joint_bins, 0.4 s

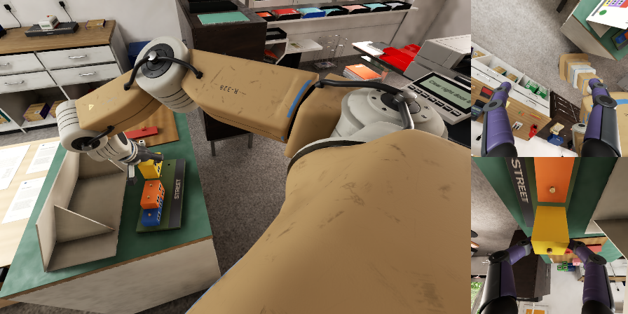R joints 92 2 -123 59 -73 -10 110, 539 -255 157, 32 -39 -86, 77 64 -1, 42, tips 0 -29 146, 0 29 146. L joints 150 0 146 46 -44 115 -161, 382 427 629, 0 0 -100, 0 -100 0, 126, tips 0 75 146, 0 -74 147. Torso joints 658. Base. Head -56 49. Camera 61 -64 665, 37 -55 -75, -83 -56 0

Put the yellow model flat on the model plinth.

107 120 121 103 144 124 119 55 128 128 128 128 128 128 128 128 128 128 128 128 128 255 128 128 128 128 128 128 128 128 128 128 128 128
